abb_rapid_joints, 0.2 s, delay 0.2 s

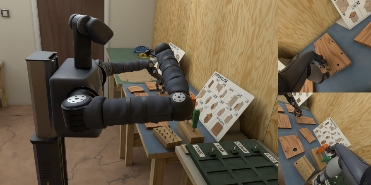R joints 98 10 -68 104 74 -88 53, 444 102 303, 0 0 -100, 77 64 0, 96, tips 15 -12 123, 21 106 124, 4 106 125, -13 107 122, -28 104 102. L joints 19 74 -10 61 83 -55 -19, 499 692 50, 0 0 -100, -99 -17 0, 17, tips 15 -31 124, 24 -63 126, 6 -63 125, -10 -40 66, -22 -39 60. Torso joints 634. Base. Camera 209 -950 723, 7 92 -39, 100 -5 6
T_ROB_R: MoveAbsJ [98.1,10.4,-68.5,104.2,73.5,-88.5,52.5], vmax, fine, tool0;
T_ROB_R: g_MoveTo 96.0;
T_ROB_R: Set_thumb [15.0,-12.1,123.1];
T_ROB_R: Set_index [21.1,105.7,124.2];
T_ROB_R: Set_middle [4.0,106.4,125.3];
T_ROB_R: Set_ring [-12.5,106.8,121.6];
T_ROB_R: Set_little [-28.2,104.4,102.2];
T_ROB_L: MoveAbsJ [18.9,73.7,-10.4,60.9,83.4,-54.8,-18.7], vmax, fine, tool0;
T_ROB_L: g_MoveTo 17.2;
T_ROB_L: Set_thumb [15.0,-30.8,124.3];
T_ROB_L: Set_index [24.0,-63.0,125.6];
T_ROB_L: Set_middle [6.5,-62.9,125.2];
T_ROB_L: Set_ring [-9.7,-40.5,65.7];
T_ROB_L: Set_little [-21.7,-39.1,59.5];
Set_torso [634.0];
Set_base [0.0,0.0,0.0];

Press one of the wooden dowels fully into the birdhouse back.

T_ROB_R: MoveAbsJ [98.1,10.4,-68.5,104.2,73.5,-88.5,52.6], vmax, fine, tool0;
T_ROB_R: Set_thumb [14.9,-12.0,123.1];
T_ROB_R: Set_index [21.1,105.6,124.3];
T_ROB_R: Set_middle [3.9,106.3,125.3];
T_ROB_R: Set_ring [-12.6,106.7,121.6];
T_ROB_R: Set_little [-28.2,104.3,102.2];
T_ROB_L: MoveAbsJ [28.0,70.7,-13.4,56.8,78.9,-58.2,-19.7], vmax, fine, tool0;
T_ROB_L: g_MoveTo 17.6;
T_ROB_L: Set_thumb [15.0,-30.4,124.3];
T_ROB_L: Set_index [23.9,-63.1,125.6];
T_ROB_L: Set_middle [6.4,-62.7,125.8];
T_ROB_L: Set_ring [-9.7,-40.4,65.8];
T_ROB_L: Set_little [-21.5,-39.1,59.6];
